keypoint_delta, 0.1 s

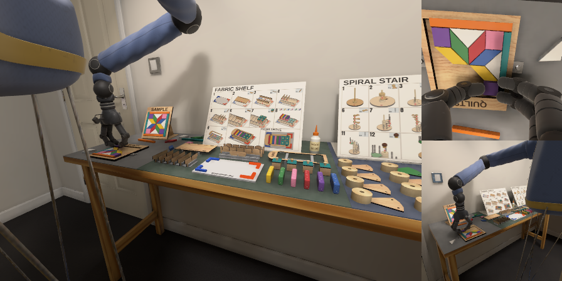R -459 236 866, 4 100 5, -90 1 43, 22, tips 0 -24 159, 15 20 160, -15 20 161. Camera 254, -1 26 97, 100 5 0

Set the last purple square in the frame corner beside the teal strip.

R501498500504499498496499503t500497500i500503500m500503500
